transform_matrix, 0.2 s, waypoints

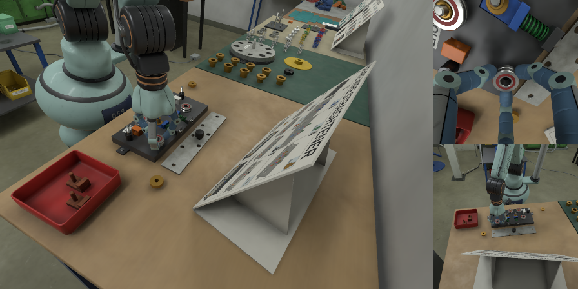R 369 -175 40, -1 0 -100, 100 1 -1, 29, tips 0 -21 146, 18 11 146, -21 13 146. Base. Camera 650 -495 423, -26 68 -68, 88 45 12
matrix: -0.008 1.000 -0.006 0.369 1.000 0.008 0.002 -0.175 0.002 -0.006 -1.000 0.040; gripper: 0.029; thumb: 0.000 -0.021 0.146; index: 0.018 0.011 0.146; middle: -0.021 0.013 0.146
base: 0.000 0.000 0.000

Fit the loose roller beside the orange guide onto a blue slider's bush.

matrix: -0.008 1.000 0.001 0.366 1.000 0.008 0.005 -0.170 0.005 0.001 -1.000 0.057; gripper: 0.014; thumb: 0.000 -0.012 0.142; index: 0.009 0.005 0.141; middle: -0.009 0.005 0.141
